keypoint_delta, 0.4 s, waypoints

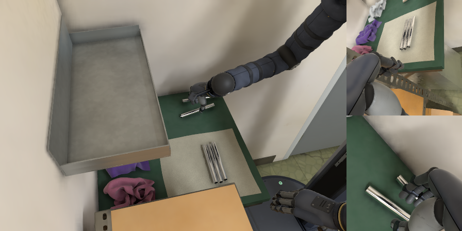R 92 761 691, 0 100 0, -48 0 88, 35, tips 15 22 124, 21 72 125, 4 72 125, -12 72 122, -28 74 109. L 320 675 235, 0 100 0, 69 0 -73, 96, tips 15 12 123, 21 -106 124, 4 -106 125, -13 -107 122, -28 -104 102. Camera 818, 0 76 64, 100 1 0

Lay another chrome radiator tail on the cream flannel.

R498507513494500502504500497t500501500i500500500m500500500r500500500l500501500 L500500500500500501499500500
